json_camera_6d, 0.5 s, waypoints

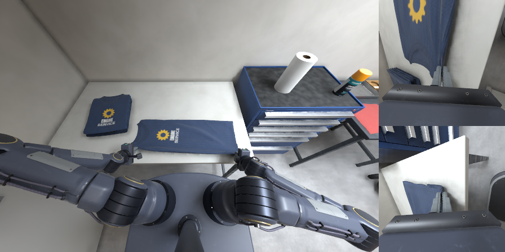R 291 171 770, 3 -9 100, -4 100 9, 3. L -336 145 786, 3 -9 100, -4 100 9, 4. Base. Head 0 57. Camera 1588, 0 -54 -84
{"right": {"position": [0.291, 0.171, 0.770], "rotation": [0.999, 0.040, -0.028, -0.037, 0.995, 0.092], "gripper": 0.003}, "left": {"position": [-0.336, 0.145, 0.786], "rotation": [0.999, 0.038, -0.024, -0.036, 0.995, 0.092], "gripper": 0.004}, "base": [0.000, 0.000, 0.000], "head": [0.000, 0.999]}

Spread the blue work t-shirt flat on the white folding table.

{"right": {"position": [0.291, 0.174, 0.769], "rotation": [0.999, 0.038, -0.028, -0.037, 0.998, 0.052], "gripper": 0.001}, "left": {"position": [-0.336, 0.149, 0.785], "rotation": [0.999, 0.045, -0.027, -0.043, 0.996, 0.079], "gripper": 0.000}, "base": [0.000, 0.000, 0.000], "head": [0.000, 0.999]}
